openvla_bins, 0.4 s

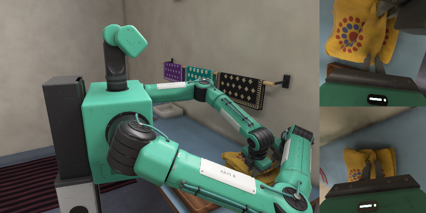R 509 252 940, -3 67 74, 41 69 -60, 14. L 396 278 902, 14 77 63, 44 52 -73, 15. Base. Camera 637, -3 -95 -31

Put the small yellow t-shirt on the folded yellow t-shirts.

126 127 131 129 128 127 7 126 127 130 128 128 128 10 128 128 128
